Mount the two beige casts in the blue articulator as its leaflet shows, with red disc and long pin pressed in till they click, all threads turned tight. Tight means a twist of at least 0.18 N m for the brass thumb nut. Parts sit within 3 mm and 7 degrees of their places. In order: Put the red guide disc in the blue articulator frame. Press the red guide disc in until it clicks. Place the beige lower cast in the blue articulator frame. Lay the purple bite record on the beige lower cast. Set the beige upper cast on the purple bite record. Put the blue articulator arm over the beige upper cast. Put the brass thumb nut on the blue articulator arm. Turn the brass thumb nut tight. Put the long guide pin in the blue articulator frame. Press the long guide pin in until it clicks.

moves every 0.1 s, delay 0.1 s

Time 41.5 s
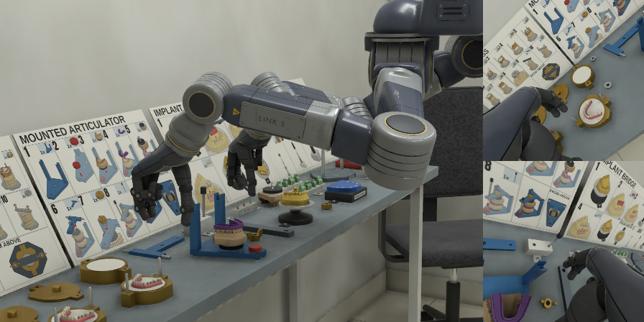C510 R498591674500600500460500592092t517492624i522604625m505594625r490540566l478539559e561562703 L466581580500600500580500440069t515495624i524411625m506411625r490460566l479461559e557548537

Ri501501500
Ri501501500
hold
R501499503500499500500t500506502i500493501m500496500
R504500516500492500500t500514502i500488501m500488500
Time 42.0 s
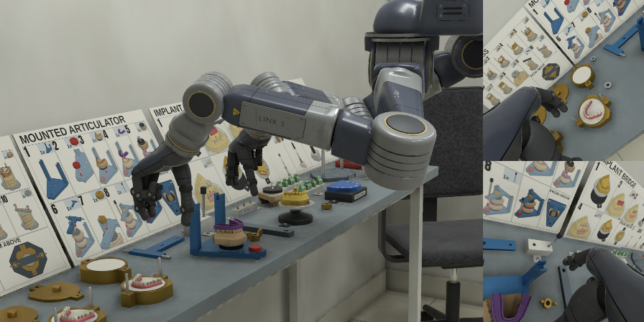C510 R498591674500600500459500591096t515488623i524606624m507606626r490540566l478539559e561562703 L466581580500600500580500440069t515495624i524411625m506411625r490460566l479461559e557548537

R507502531500483500500t500514501i500487501
R511504544500476500500t500510500i500494500m500489500
R513504552500472500500t500500499i500496500m500495500e536518557
R514504555500469500500t500502500i500497500m500496500e544516556
R513504555500469500500t500504500i500498500m500499500e550514550
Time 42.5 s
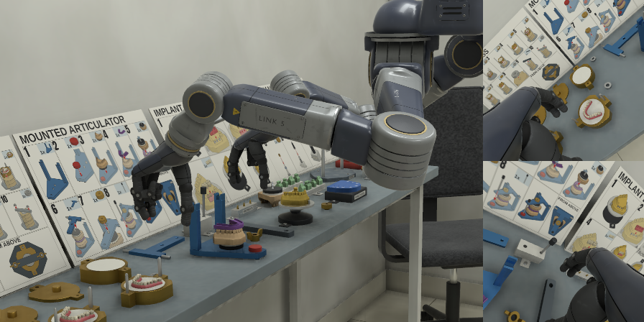C510 R502592695500600500427500568074t515502625i524591626m507591626r490540566l478539559e572569724 L466581580500600500580500440069t515495624i524411625m506411625r490460566l479461559e557548537

R513504555500469500500t500502500i500499500m500498500e553512541
R513504556500469500500t500504500i500498500m500498500e552508534
R513505557500469500500t500499500i500501500m499500500e548504528
R513505557500469500500i500499500m499500500e542499523
R513506556500469501500i500500499e533494519
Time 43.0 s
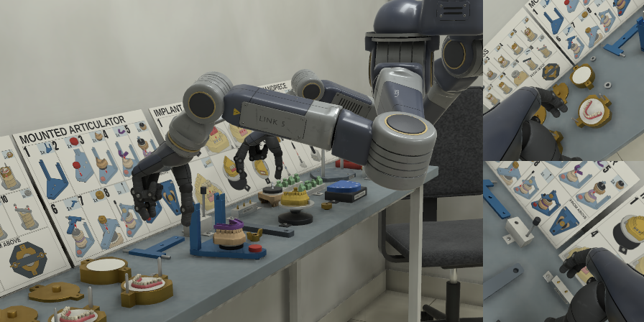C510 R509595725501600500401501514069t515505625i524590626m506590626r490540566l478539559e600575746 L466581580500600500580500440069t515495624i524411625m506411625r490460566l479461559e557548537

R513506556501469501500i500499500
R513507556501469500500m501500500
R512508553500469500500
R510510544500473501500
R508511533500479500500
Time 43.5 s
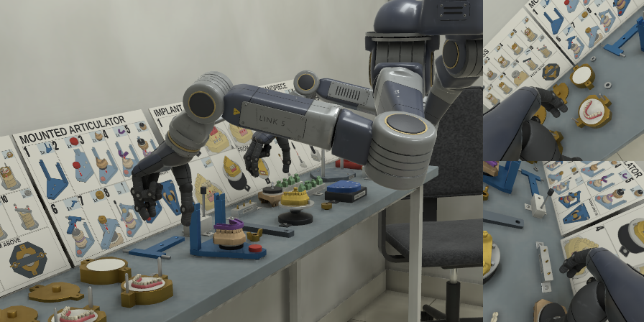C510 R515600756500600500409500458070t515504625i524589626m507590626r490540566l478539559e611569755 L466581580500600500580500440069t515495624i524411625m506411625r490460566l479461559e557548537

R505506518500488500500
R502501505
hold
hold
hold
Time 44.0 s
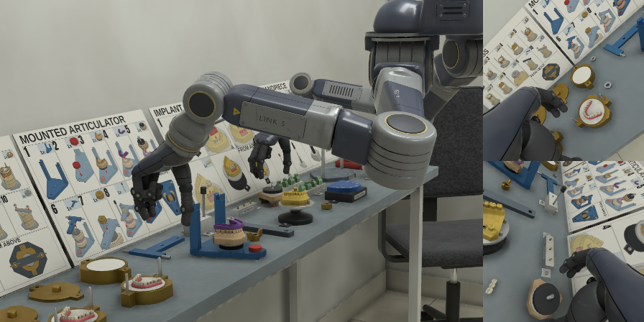C510 R517602762500600500417500445070t515504625i524589626m507590626r490540566l478539559e608565757 L466581580500600500580500440069t515495624i524411625m506411625r490460566l479461559e557548537

hold
hold
R501500499
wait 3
R501510501
R500520501
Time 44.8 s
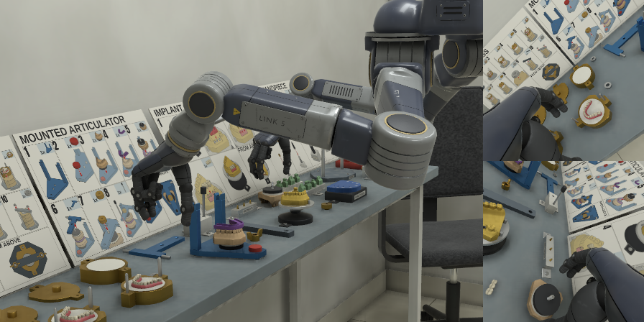C510 R516602762500600500417500445070t515504625i524589626m507590626r490540566l478539559e608566757 L466581580500600500580500440069t515495624i524411625m506411625r490460566l479461559e557548537

R500524501
R501524501500501500500
R501521500e501505496
R501517499e500503498
R502509500
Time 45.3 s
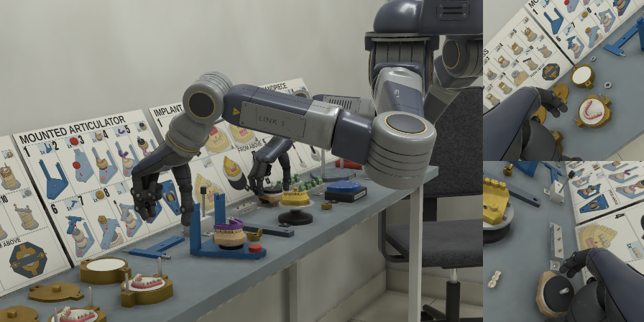C510 R516615762500600500416500446070t515504625i524589626m507590626r490540566l478539559e608569754 L466581580500600500580500440069t515495624i524411625m506411625r490460566l479461559e557548537

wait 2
R501499500
Rt500503500i500497500m500496500
Rt500511500i500490500m500489500
Ri500490500
Rt500505500i500498500m500498500
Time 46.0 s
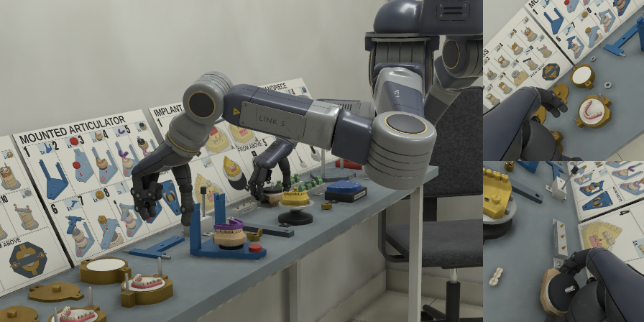C510 R516617762500600500416500446063t515508625i524585626m507585626r490540566l478539559e608570754 L466581580500600500580500440069t515495624i524411625m506411625r490460566l479461559e557548537

Rt501512499i499495500m500495499r500500498l501500498
Rt502521497i499491499m499491498r500500497
R501498500t501521497i499489499m499490498l501500497
R501489499t501523496i499486498m499487497r500500497
R500477495m500486497r500500497l500500498
R497469484m500487497l500500498
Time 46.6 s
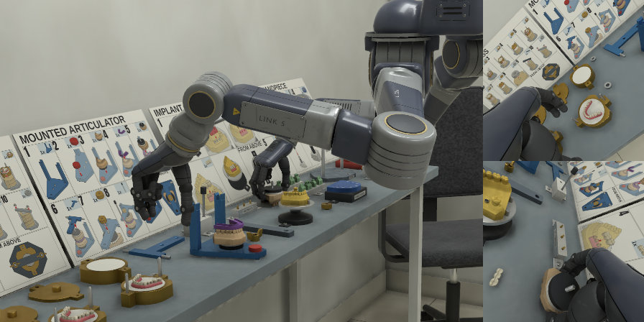C510 R516615762500600500416500446053t515513625i523581626m506581625r490540562l479539556e608570754 L466581580500600500580500440069t515495624i524411625m506411625r490460566l479461559e557548537

R494465472r500500497l500500498
R492465461
R490469453500501500500t501522496i500488498m500489497r500501497l500501498e491494501
R489474448500508500500
R489477447500517500500t501521497i499489499m500489498l500501498
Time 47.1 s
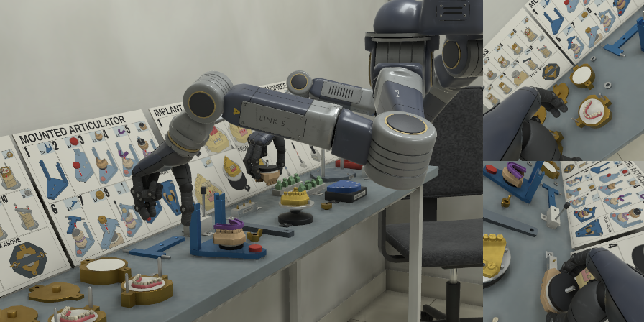C510 R512598745500600500416500446053t515513625i523580625m506580625r490540559l479540553e606567755 L466581580500600500580500440069t515495624i524411625m506411625r490460566l479461559e557548537

R489480446499522500500i499490499m499490498r499501499
R488481445499525500500l500501499
R488484444499526500500t501521497
R488486444500527501500i499490499r500501499
R488489444500527501500e456490477
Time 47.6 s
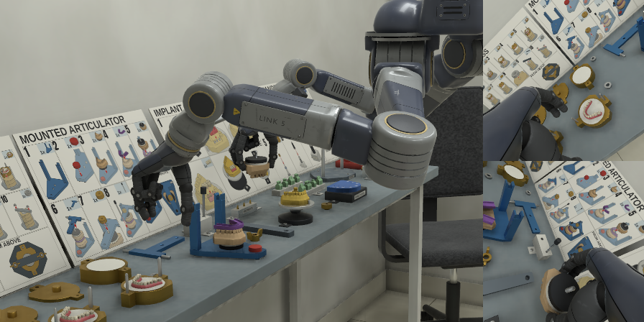C510 R505587715501600500401501484053t515512625i524580625m506580625r490542557l478541551e595567750 L466581580500600500580500440069t515495624i524411625m506411625r490460566l479461559e557548537

R488491444499527500500e452487470
R487494444499526500500e451487460
R487497443500526500500e453487451
R488502443500524500500e460487446
R489508445500521501500e469489445
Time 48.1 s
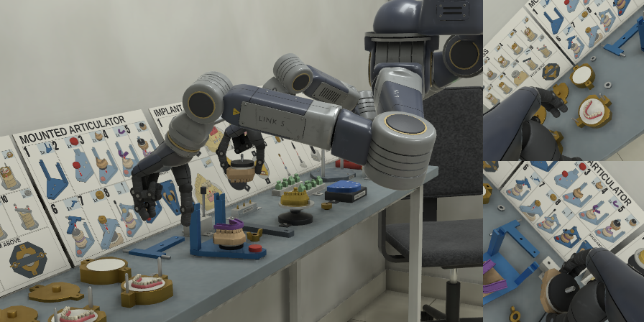C510 R497584684501600500406500534053t515512625i523580625m506580625r490542556l478542551e569561731 L466581580500600500580500440069t515495624i524411625m506411625r490460566l479461559e557548537

R491519452500512501500e481495454
R493527462
R497529479499500500500
R500525492
R501514499
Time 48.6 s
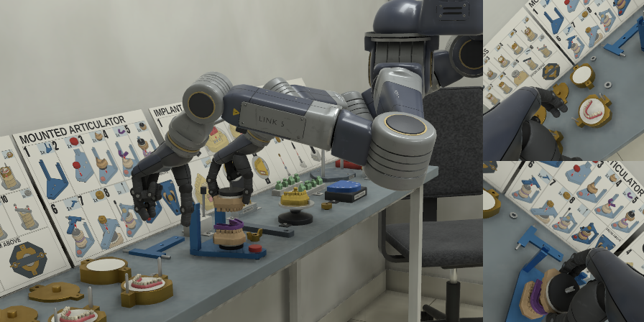C510 R492595660500600501415500552053t515512625i523580625m506580625r490542556l478542551e560560709 L466581580500600500580500440069t515495624i524411625m506411625r490460566l479461559e557547537

R501504500
hold
hold
R502499500
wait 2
R502498501
hold
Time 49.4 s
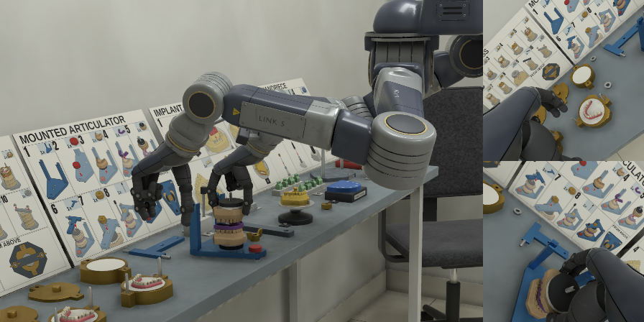C510 R492599660500600500414500552053t515512625i523580625m506580625r490542556l478542551e561562709 L466581580500600500580500440069t515495624i524411625m506411625r490460566l479461559e557547537

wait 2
Li500499500m500501500
Lt500504500i498495500m499511498
Lt500510500i495489500m498533481
Lt500515499i493487499m499540463
Lt500513498i493489498m501529457
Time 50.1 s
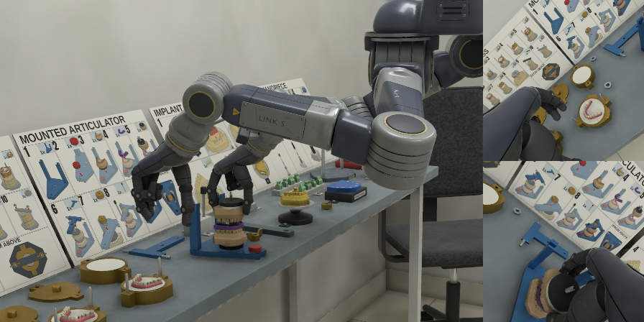C510 R492599660500600500414500552053t515512625i523580625m506580625r490542556l478542551e561562709 L466581580500600500580500440068t515499625i522406626m505426621r490460566l479461559e557547537

Li496494498m501513471
Lm501504488
Lm500502493
hold
Lm500500497
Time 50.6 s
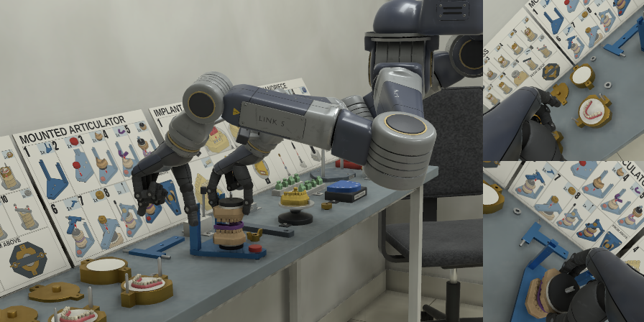C510 R492599660500600500414500552053t515512625i523580625m506580625r490542556l478542551e561562709 L466581580500600500580500440071t515512623i515395624m506456578r490460566l479461559e557547537

hold
hold
hold
hold
hold
hold
hold
hold
hold
hold
Rt501520497m500491498r500501499
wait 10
R502483501 L507501517t500496501i500504501
R504467504 L513504534500501500500t501485502i500516501
R513459515500499500500 L518507547500502500500t501483499i500518497e495505503
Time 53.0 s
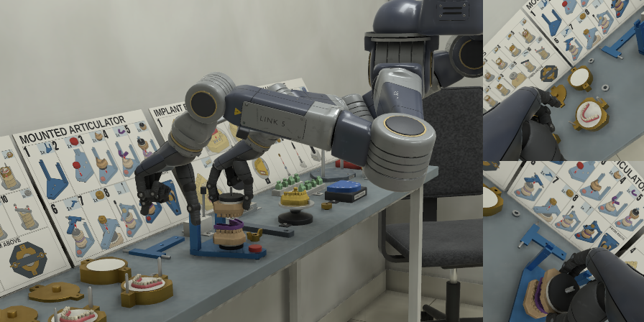C510 R492594660500600500414500552053t514512624i523580625m506580625r490543556l478542551e561561709 L468582585500600500580500440068t515510623i515397624m506456574r490460566l479461559e557548537

R523459528500498500500 L521508555500502500500t500485495i500515492e491506504
R529464537e508496534 L522509558500502501500t500489488i501513483e486506506
R532472541500499500500e513500536 L522510558t500489485i501511487e480507508
R534477543501498500500e518504536 L521510557500502500500t501489488i501510492
R536481544500498499500e522505535 L521511557t501487493i501510498
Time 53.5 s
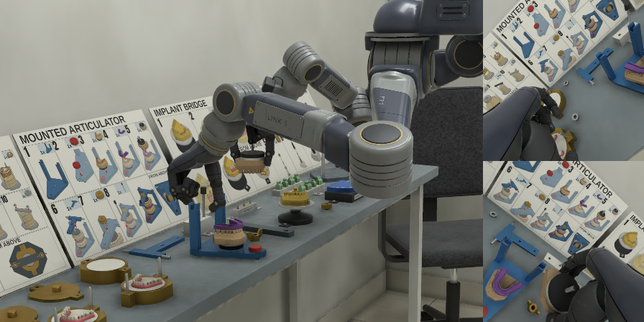C510 R505575678499600500413499550053t514512624i523580625m506580625r490543556l478542551e564558723 L479588615500600500578500437031t516486611i516424609m506456574r490460566l479461559e551551540

R536483545500498499500e526506536 L522512557500502500500t501490497i501506499
R536485545e528500538 L522513557t501496499i501505500
R537487545500498499500e533486547 L521515556500502500500i500503500
R537488545e540474554 L520517554t500501500
R533490541500499500500e544470549 L517519544500501500500t500498500
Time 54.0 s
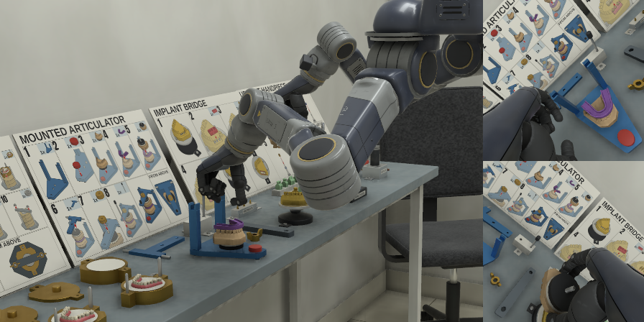C510 R525567702499600500411499546053t514512624i523580625m506580625r490543556l478542551e579558745 L490595646500600500575500434017t517477607i517432608m506456574r490460566l479461559e532558552

R528493533500499500500e543472539 L513519532
R517496518500499499500e526482521 L508512516501501501500t500497499i501504499m500500499
R506498505 L503504504t500498500i500501500m501500500
Lt500497499i500503499m500500499
Lt500499500i499498500m500500501
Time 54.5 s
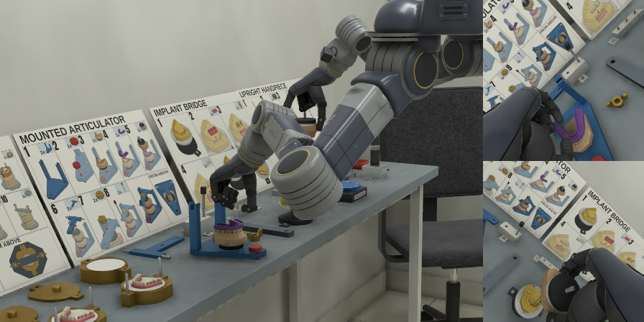C510 R534565714500600500411500545053t514512624i523580625m506580625r490543556l478542551e596547762 L495602658500600500575500433013t517473606i518435608m507456574r490460566l479461559e525565563

hold
hold
L501509498500500499500
L501519497500499499500
L501520498
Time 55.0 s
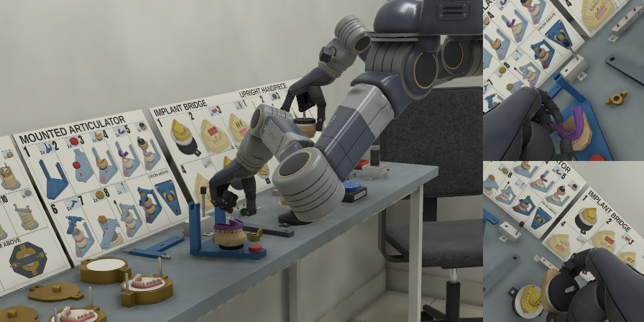C510 R534565714500600500411500545053t514512624i523580625m506580625r490543556l478542551e596547762 L494605658501600500575500434013t517473606i517433608m506456575r490460566l479461559e526566563

L501516499
L501509499
hold
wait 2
Lt501495500i501505500
hold
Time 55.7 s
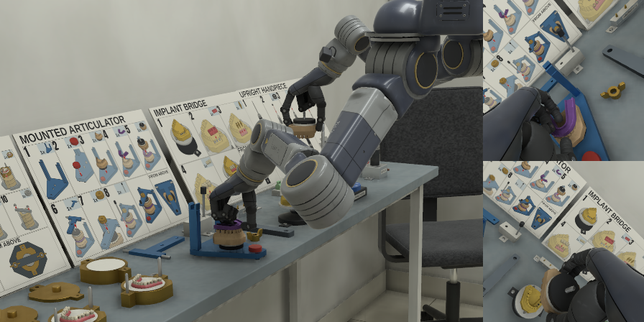C510 R534565714500600500411500545053t514512624i523580625m506580625r490543556l478542551e596547762 L494611657501600500575500434013t517473606i517433608m506456575r490460566l479461559e529569563

L501499500
Lt500498500i500505500
Li500505500
Lt499499500i500505500
Lt500498500i501505500
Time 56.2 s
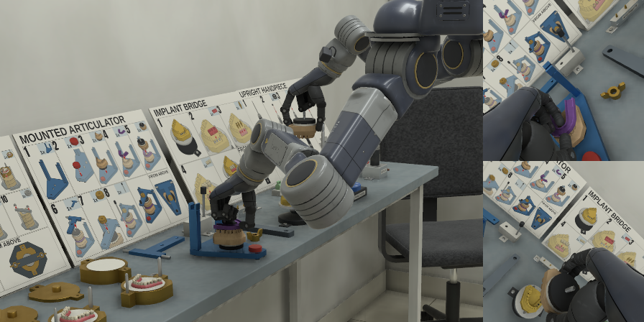C510 R534565714500600500411500545053t514512624i523580625m506580625r490543556l478542551e596547762 L494611657501600500575500434004t518467606i518440608m506457575r490460566l479461559e529569563

Lt500497500i501505500
Lt500500499i500501499
Lt500497498i500503497m500500498r500500499l500500499
Lt501494497i501506496m500500497r500500497l500500497
Lt501493497i501507496m500500497
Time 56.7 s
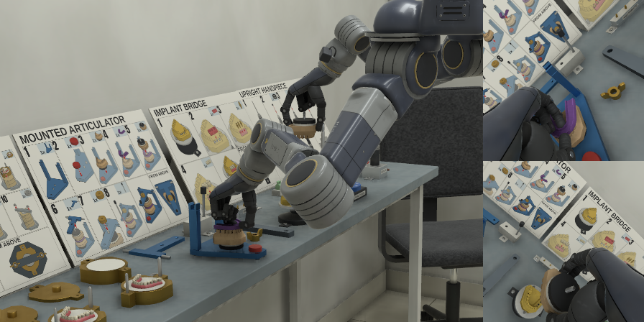C510 R534565714500600500411500545053t514512624i523580625m506580625r490543556l478542551e596547762 L494611657501600500575500434002t517467606i518443608m506456574r490460565l479461559e529569563

Lt501492497i502508496m500500497r500500497
Lm500500497r500500497l501499498
L501498500m500500497l501499498
L501495500499498500500m500500497r500500497l501499498
L501494499499495500500m500500497r500499497l500500498
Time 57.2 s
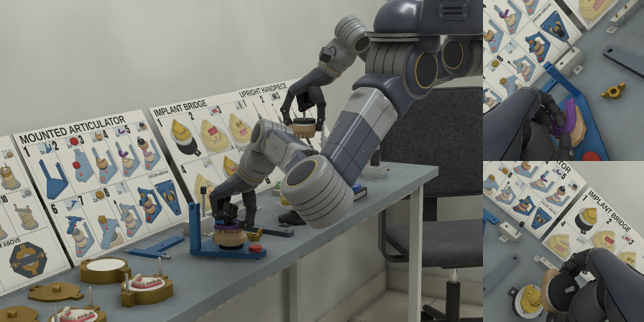C510 R534565714500600500411500545053t514512624i523580625m506580625r490543556l478542551e596547762 L494611657501600500575500434001t518466606i520443608m506456569r490460561l479460555e529569563

L501495498500493501500
L502496498500491501500m500500497r500499498l500500498
L502498497500491500500
L502499498500493500500
L501499499m500499498r500499499l500499499
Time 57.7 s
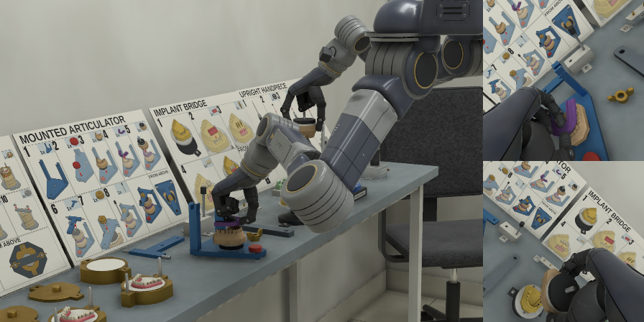C510 R534565714500600500411500545053t514512624i523580625m506580625r490543556l478542551e596547762 L495609656500600500584500445001t518466606i520443608m506456565r490459558l479459552e529571565

hold
hold
Lr499499499
L501501499501500502500
L502502498503500504500
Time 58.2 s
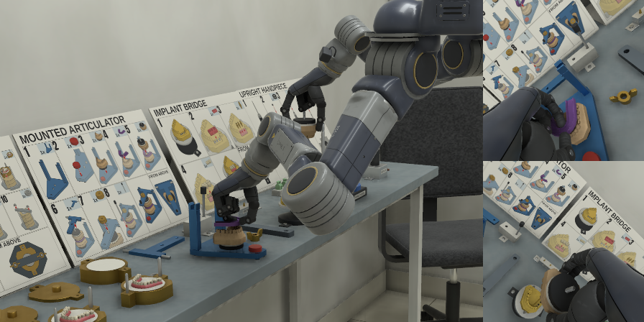C510 R534565714500600500411500545053t514512624i523580625m506580625r490543556l478542551e596547762 L494609656500600500585500447001t518466606i520443608m506455563r490458556l478458551e530572566

L502503499504501504500
L502505500
L501507500
L501506499
L501503499
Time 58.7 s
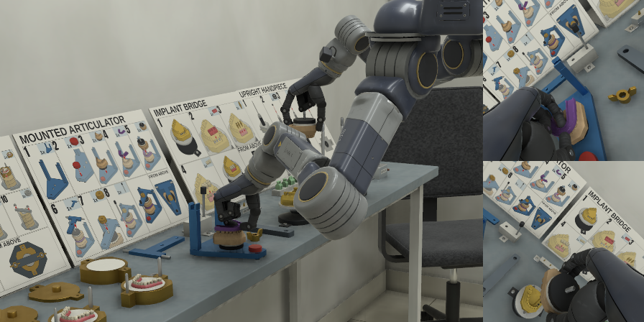C510 R534565714500600500411500545053t514512624i523580625m506580625r490543556l478542551e596547762 L495612656496600504584506447001t518466606i520443608m506455563r490458556l478458551e534574563

hold
L501501500
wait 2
Lt501496499i500504498
Lt501500500i500500501
Lt500502500i500498500
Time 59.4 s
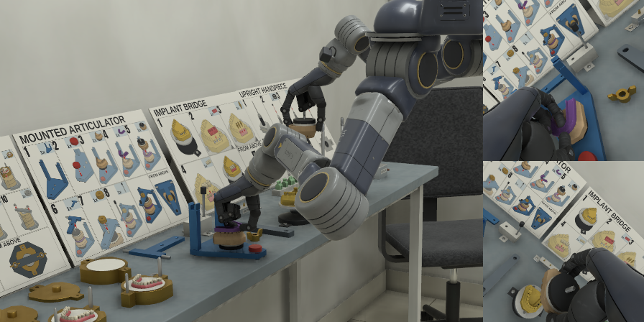C510 R534565714500600500411500545053t514512624i523580625m506580625r490543556l478542551e596547762 L495612656495600504584506447001t518466606i520443608m506455563r490458556l478458551e535574563

Lt500503500i500497500
Lt500504500i500496499
Lt499507501i499492500m500501503r500501502l500501502
Lt500504500m500500506r501503503l500502504
Li498496500m500500506r500501506l500501503
Lm500500506r500501504l501502503
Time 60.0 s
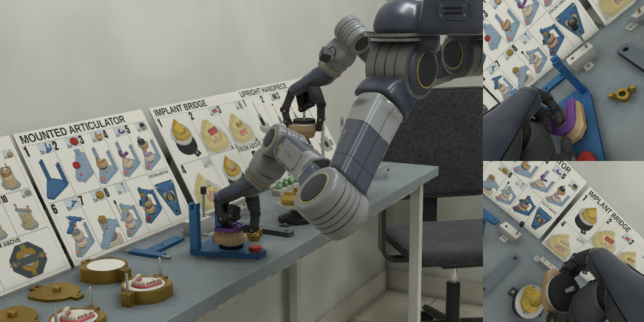C510 R534565714500600500411500545053t514512624i523580625m506580625r490543556l478542551e596547762 L495612656496600504585506447012t517473606i519435608m506456566r490459558l478460553e535574563

Lm500501505r500500503l501502503
Lm500501504r500500502l501501503
Lr500500502
Lr500500502
Lm500500501r500500502l500500502
L501496499r500500502
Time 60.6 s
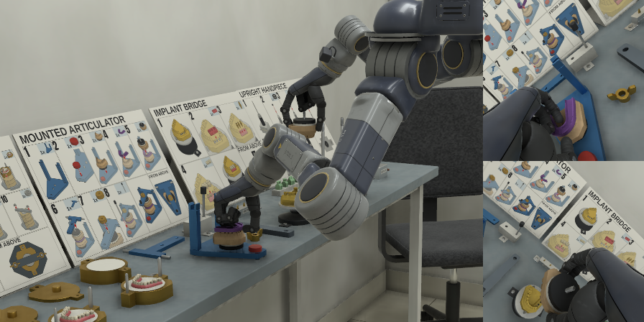C510 R534565714500600500411500545053t514512624i523580625m506580625r490543556l478542551e596547762 L495612656496600504585506447012t518473606i517434608m506457574r490460564l479461558e535574563

L501490499
L501485500499500499500
L500481500497500497500
L500483500496500496500
hold
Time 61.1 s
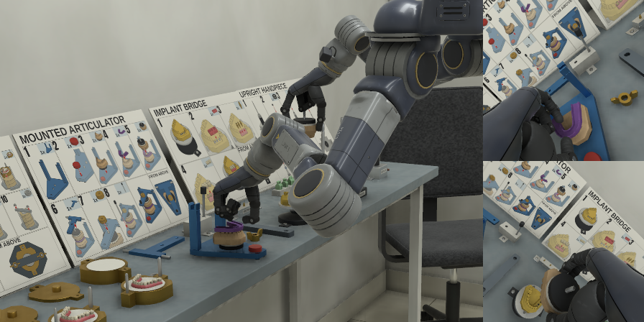C510 R534565714500600500411500545053t514512624i523580625m506580625r490543556l478542551e596547762 L495606656498600502585503447012t518473606i517434608m506457574r490460566l478462560e531572564

L501498500
hold
hold
R495501492e492490499 L500486496t499508501i499492500
R487503483e482480497 L497472489
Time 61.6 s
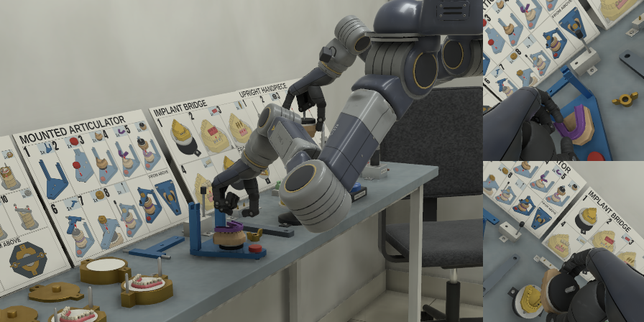C510 R534565714500600500411500545053t514512624i523580625m506580625r490543556l478542551e596547762 L495604656500600500585500447012t518473606i517434608m506457574r490460566l478462560e528571566

R480505473500501500500e471472492 L491469474500501500500t499507500e502481479
R475507466500502500500e463479483 L486472459500502500500e515479468
R471509460e458492472 L484477451500502500500e526481465
R469511457500501500500e458499466 L484482449501502500500e532484468
R468513457500502500500e461501462 L483486448500502500500e533486472
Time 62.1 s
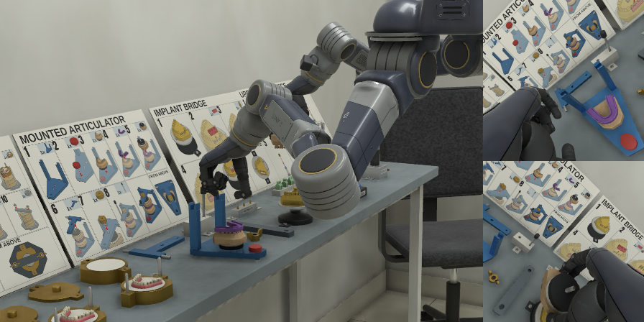C510 R522569698500600500412500547053t514512624i523580625m506580625r490543556l478542551e579537754 L489590640500600500584500445024t517481606i517426608m506457574r490460566l478462560e534562553

R468515458500502501500e466502460 L483488448e531488478
R468517459500502501500e471503460 L482489448500501500500e529489483
R469520460e475504459 L482491448500502500500e525491487
R471524461500501501500e480506459 L483492448500502500500e520492490
R472527464500502501500e484509459 L484493449500502500500e515493493
